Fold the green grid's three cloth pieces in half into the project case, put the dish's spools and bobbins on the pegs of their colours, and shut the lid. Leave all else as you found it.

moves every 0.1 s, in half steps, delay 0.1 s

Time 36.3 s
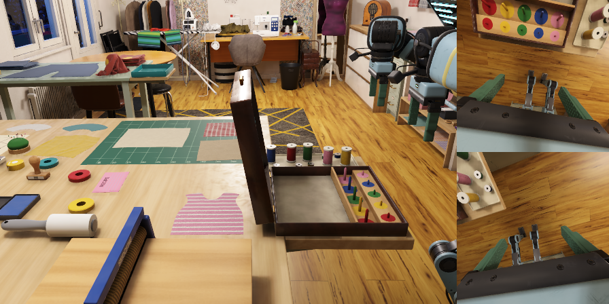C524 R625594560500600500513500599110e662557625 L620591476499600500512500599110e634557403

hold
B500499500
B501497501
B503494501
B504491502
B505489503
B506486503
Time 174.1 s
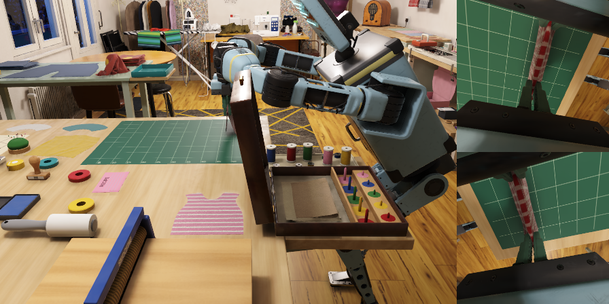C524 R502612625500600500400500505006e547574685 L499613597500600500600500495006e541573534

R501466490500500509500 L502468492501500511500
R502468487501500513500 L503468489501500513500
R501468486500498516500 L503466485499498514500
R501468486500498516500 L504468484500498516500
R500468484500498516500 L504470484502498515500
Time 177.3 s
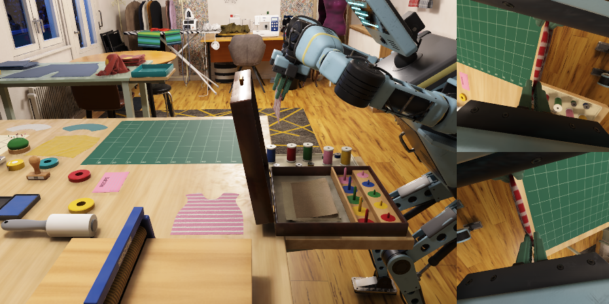C524 R546589587466594502406466506006e596560652 L544591559466594502594534493006e586562489

B495504499
B500502500
B501504500
B501508500
B500512500
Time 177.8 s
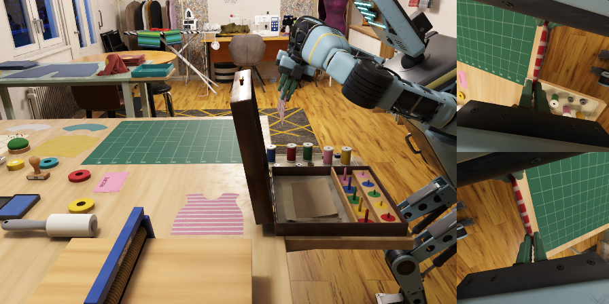C524 R549590585466594502406466506006e600560649 L547591557466594502594534493006e589562486

B500516500
B500518500
B500521500
B500524500
B500526500
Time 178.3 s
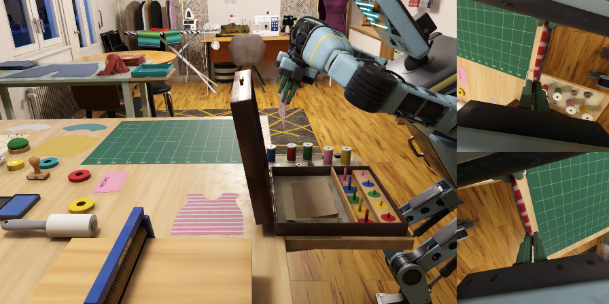C524 R548590576466594502406466506006e599560640 L546591548466594502594534493006e588562477

B500528500
B501530500
B501532500
B501534500
B500535500
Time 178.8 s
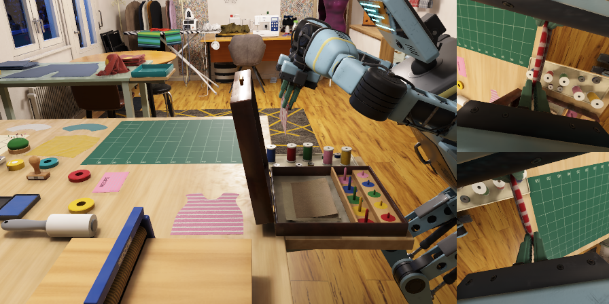C524 R547590558466594502406466506006e597560621 L545591530466594502594534493006e586562457

B500536500
B501537500
B501538501
B501539501
B501539500
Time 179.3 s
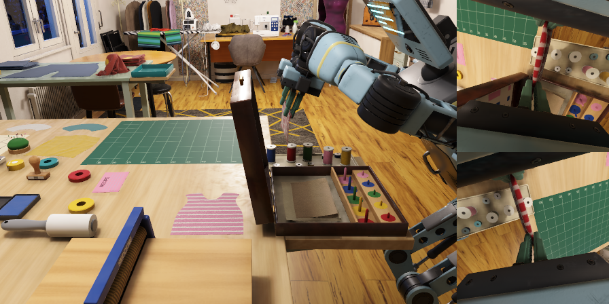C524 R545590539466594502406466506006e596560604 L543591512466594502594534493006e585562441

B500538500
B500538500
B501537500
B501537500
B501536500
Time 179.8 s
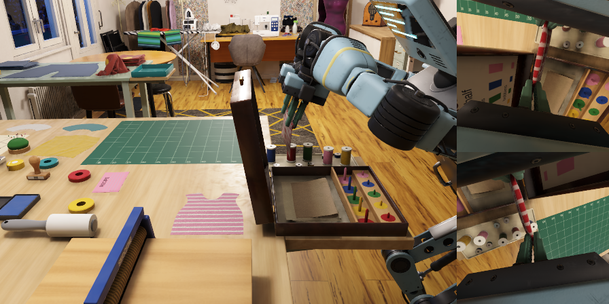C524 R543589518466594502406466506006e594560583 L541591490466594502594534493006e583562419

B501534500
B500532500
B500530500
B501528500
B501526500
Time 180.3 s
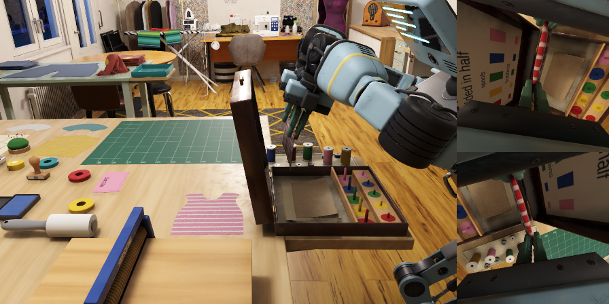C524 R542590500466594502406466506006e592560565 L540591472466594502594534493006e582562401

B500523500
B500520500
B500518500
B500515500
B501512500
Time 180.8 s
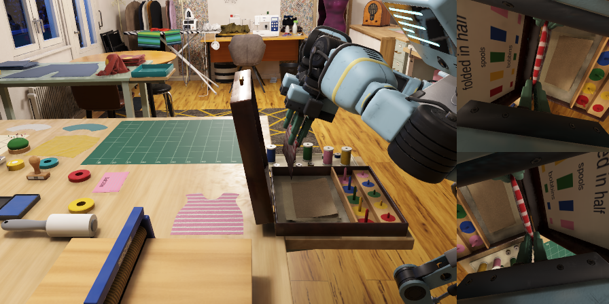C524 R541590486466594502406466506006e591560551 L539591459466594502594534493006e580562387

B501508500
B500505500
hold
hold
hold
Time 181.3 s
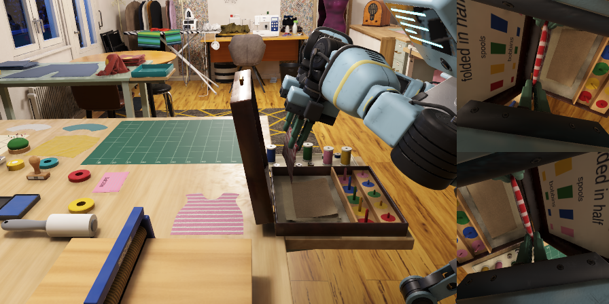C524 R540590483466594502406466506006e591560548 L538591455466594502594534493006e580562384

hold
hold
hold
R500502500 L500502500
R500506500 L500506500
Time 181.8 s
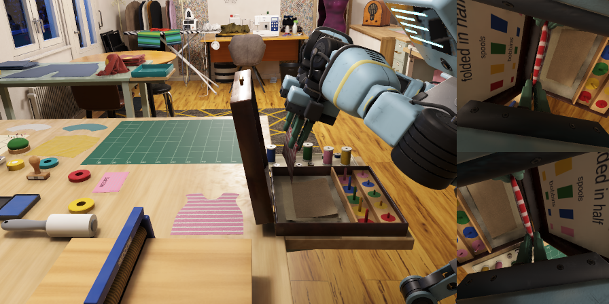C524 R540590483466594502406466506006e591560548 L538591455466594502594534493006e580562385

R497512499 L497512499
R497516499 L497516499
R497520499 L497520499
R497522499 L497522499
R496522498 L496522498
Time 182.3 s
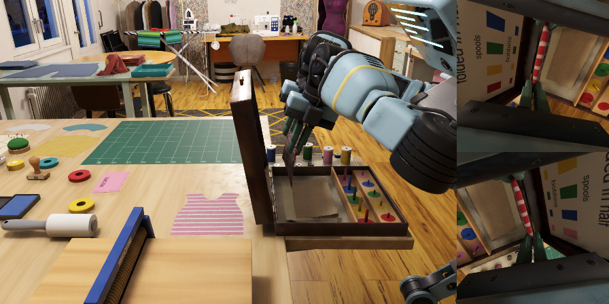C524 R540593483466594502406466506006e590562549 L538594455466594502594534493006e580564384

R496522498 L496522498
R496522498501500502500 L496524498501500502500
R496524500 L497524499
R496524500 L497522499
R497522499498500501500 L496522498500498500500
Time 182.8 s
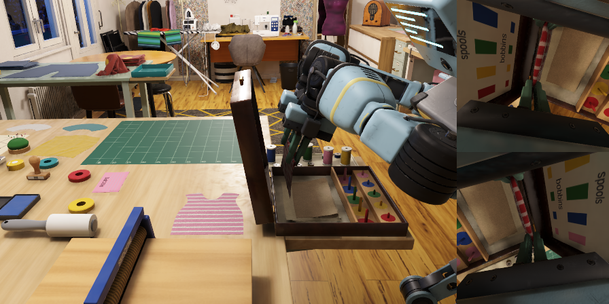C524 R539600483466594503406466506006e589566549 L537601455465594502593535493006e578569382

R496522498 L496524498
R496524498 L497524499
R497522499 L497522499
R499522498 L499522498
R502522499499498503500e500504504 L502522499501500502500e500508491
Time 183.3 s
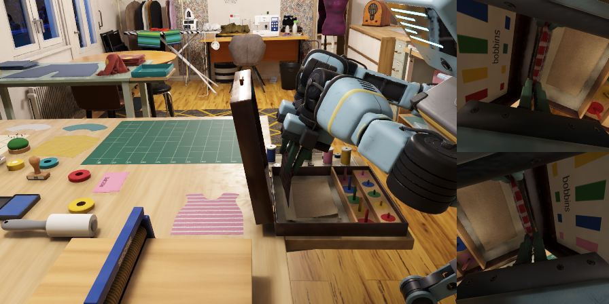C524 R538606482465594502406465506006e588569550 L536607454465594502593535494006e578571381

R506522499500498504500 L506522499502500503500e501504490
R512518500501500506500 L511518499501500506500
R515516498501500506500 L515516498501500506500
R516512500500500504500 L518514499500500504500
R519510501500500504500 L518510499500500504500
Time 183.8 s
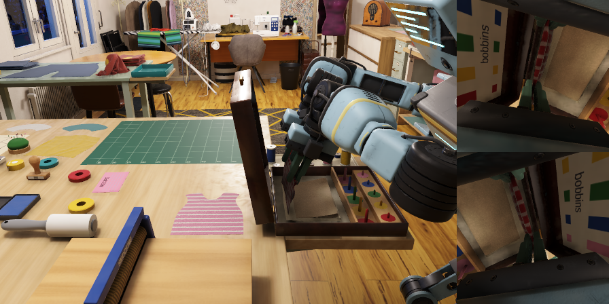C524 R540611482461592502408461505006e588570552 L538613454461592503592539494006e578573379

R520508498500500504500 L520508498500500504500
R520510498500500504500 L521510497500500504500
R520510498500500504500 L520510498499500505500
R521510500500500504500 L520510498499500505500
R521510500500500504500 L520512498500500504500
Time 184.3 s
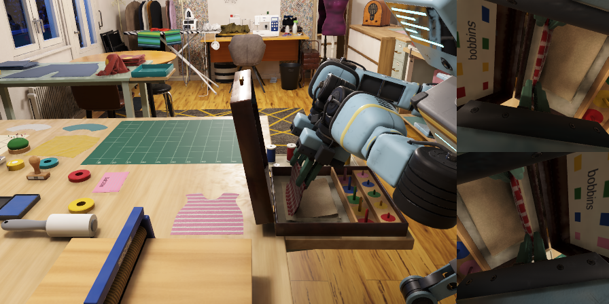C524 R545614481457590503410457505006e589571554 L543615454457590503590543494006e578574376

R520512498500500504500 L520512498500500504500
R518512499501500506500 L518512499500500504500
R518512499501500506500 L518512499500500504500
R518512499499500505500 L518514499500500504500
R518514499499500505500 L517514497501500506500
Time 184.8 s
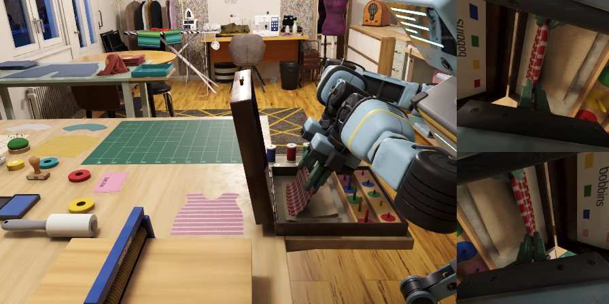C524 R551617481452587503413451505006e589572556 L549619453452588503588548494006e579576375

R516514500501500506500 L517514497501500506500
R516514500501500506500 L518514499500500504500
R517512497500500504500e500496500 L518514499499500505500e502498499
R516512500500500504500 L516514500499500507500
R513512499501500506500 L513512499501500506500
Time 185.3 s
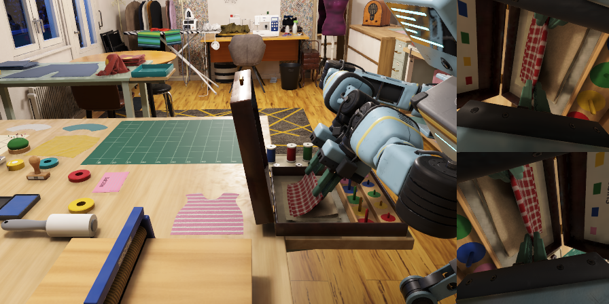C524 R555621481447585503415447505006e589573556 L553622453447585503585553495006e579576374

R512512500500500504500 L511510499500500504500
R509508500499500503500 L508508498
R504504500 L506506499
R503502501501500502500
hold
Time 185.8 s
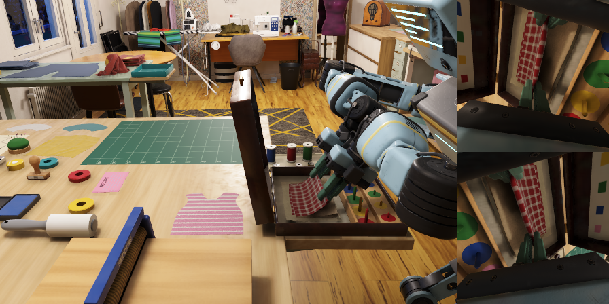C524 R558623481444583503417444505006e589573556 L556625453444583504583556495006e579577374

L500500500
R500500500
R500500500500500500514 L500500500499500503514
hold
L500500500500500500500
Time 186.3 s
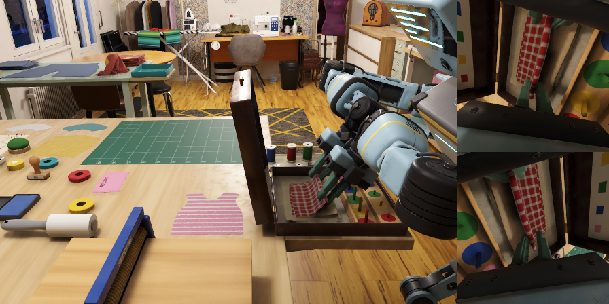C524 R558624481444583503418444505020e589573556 L556625453443582503582557495019e578577374

hold
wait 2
R504496500 L504494500
R507490501 L509490500
R513482499500502500500 L513484499
R515478498500502500522 L516478500500500500522
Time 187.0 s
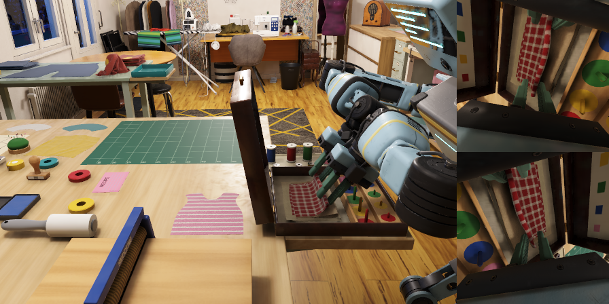C524 R559623481444582503418443505020e589573556 L557624453444583503582556495020e579577374

R517472497499500498500 L518472499499500498500
R517470502499500494500 L518468499500500496500
R513474502500500488500 L514472497500500488500
R508480502499500482500 L510478497499500482500
R505480501498500480500 L505482497497500479500
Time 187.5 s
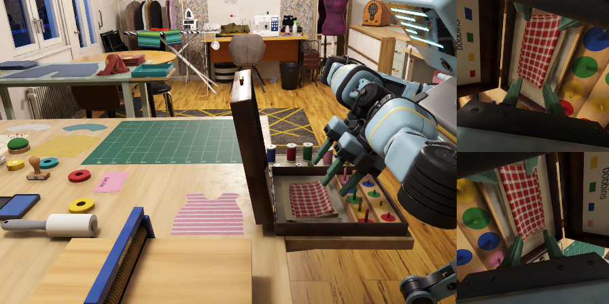C524 R564615481449586503414449505042e590569556 L562616452449586503586551495042e580572374

R503480505500502479500 L503480498499500478500
R503480505499500478500 L502480496500500479500
R504480502499500478500 L501480495498500480500e503488498
R505482504500500479500 L502480496498500480500
R504480502498500480500 L505478497500500479500
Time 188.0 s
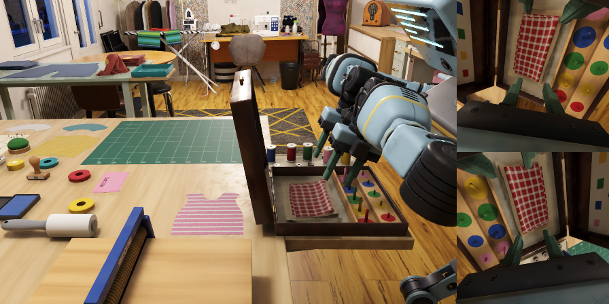C524 R565610482466594502406466506042e591568556 L563611451465594502594535494042e580571374

R502480503498500480500 L504478495499500478500
R504480502500500479500 L502480496498500480500
R505482504501500481500e501490495 L502482496499500482500
R504484502498500485500 L502484496498500485500
R501488502499502489500 L502488499499500489500e502490503
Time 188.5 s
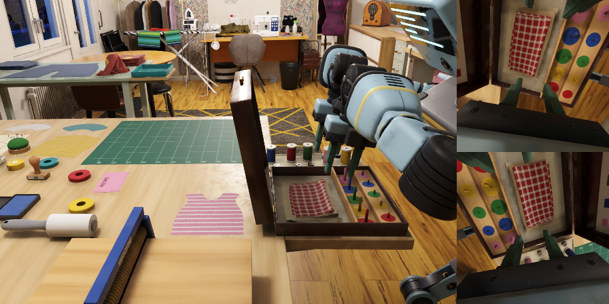C524 R566604483485599501401485506042e591566555 L564605450486599501599514494042e580570375

R501494502501502493500 L500492500499500494500e504484500
Le503490498
R500500500
hold
hold
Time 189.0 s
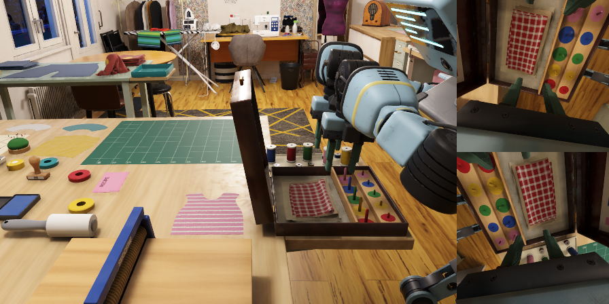C524 R566602483490599501401490507042e591566555 L564604450490599500599510494042e581567376

hold
R502500503499504498503 L501498495502498499500
R507502508499508498500 L500498488501496497500
R510502513500516500500 L500496479499494498500
R513504518500522500500 L498494471500492500500
R516504523497528499500 L498492464500490500500
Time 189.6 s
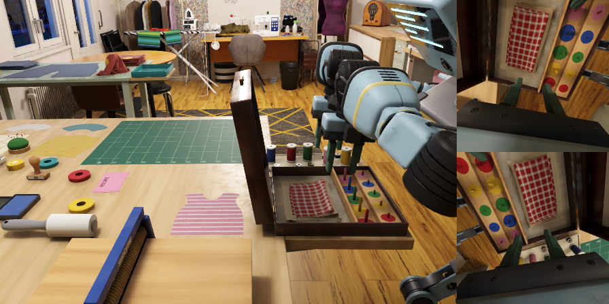C524 R567603485490600501401490514045e591566556 L564603448491600500600509497042e581568374

R517504525497532499500 L498492460501488497500
R516504528499534498500 L498492460501488497500
R518506527499534498500 L499492457501488497500
R519504529499534498500 L499492457499488498500
R519504529498534497500e519494529 L499490457499488498500e517496470
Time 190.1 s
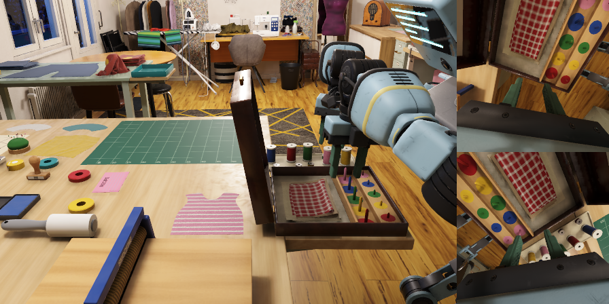C524 R572604492492600502410492542045e594566563 L564601437492600501599508507042e585568365

R518504527496532498500 L498490460501488497500e521494468
R518504527497532499500 L498492460501488497500
R518506527499534498500 L497492458501488497500
R518506527499534498500 L497492458501488497500e524490470
R518504527499532498500 L499492457499488498500e529482470
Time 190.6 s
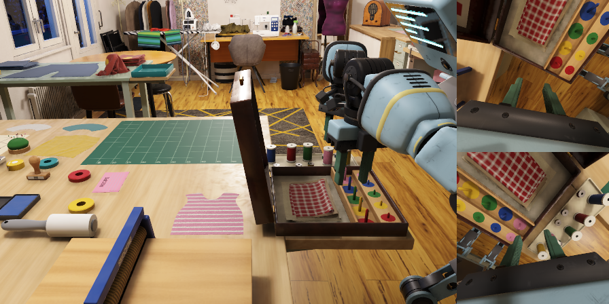C524 R577606500495600502430495572045e600566572 L563598424495600500598505520042e592567354

R520504528499532498500 L500490459499488498500e525490472
R520504528499534498500 L500490459501488497500
R518504527497534499500 L497492458501488497500
R518506527497534499500 L497492458501488497500
R518506527498534497500 L498492460499488498500
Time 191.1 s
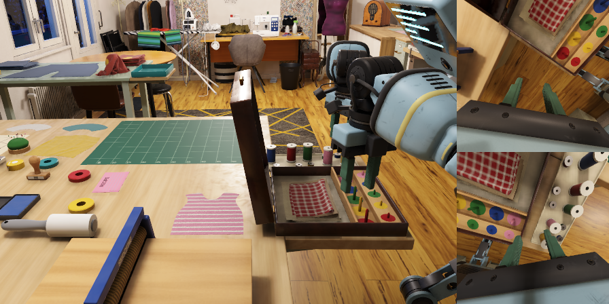C524 R582607507497600502457497590045e606566580 L563596412497600500595503531042e598567347

R518504527498534497500 L499490457499488498500
R518504527499532498500 L497490458501488497500
R519506526499532498500e528496525 L497492458501488497500
R519504526499532498500 L498492460499488498500
R516502523499530498500 L498492464499490498500
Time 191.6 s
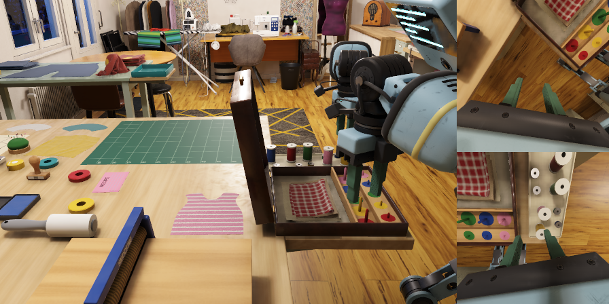C524 R587608514499600501484499599045e612567585 L562594402499600500591501541042e602569342

R512504521499526498500 L499494470499490498500
R509504516499518498500 L499496478
R508502509500512500500 L498496485500496500500
L501498493
hold
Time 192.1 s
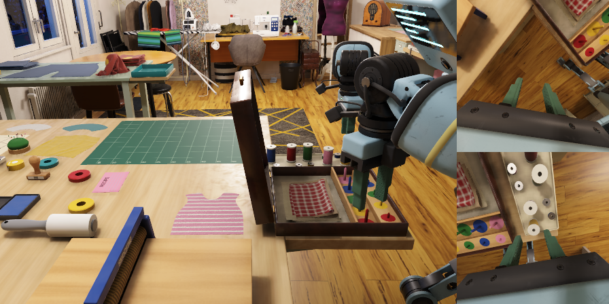C524 R590609519500600500506500600045e617568590 L562592394500600500588500548042e605570339

L500500500
hold
hold
R500506500
R500516500
R503528501
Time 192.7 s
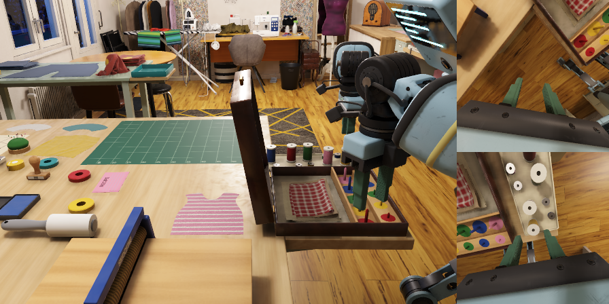C524 R590610519500600500506500600045e617568590 L562592394500600500588500548042e605570339

R503538501
R503542501
R504540500498500501500
R504530500
R503520501
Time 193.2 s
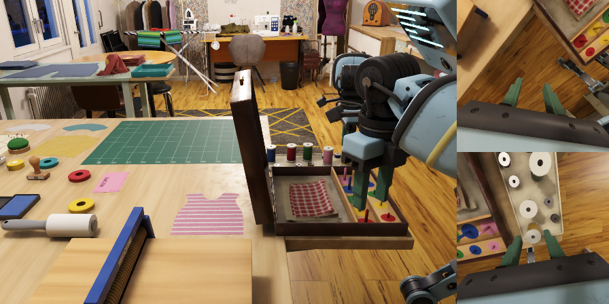C524 R591620519500600500506500600045e616573591 L562592394500600500588500548042e605570339

R500510500
hold
hold
R500500500500500500496
hold
R500500500500500500496
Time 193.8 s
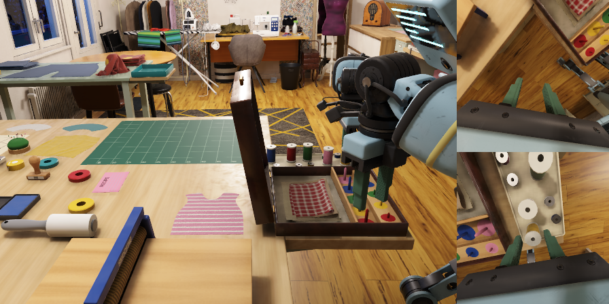C524 R591622519500600499506501600041e616574592 L562592394500600500588500548042e605570339

hold
R500500500500500500496
hold
R500500500500500500496
hold
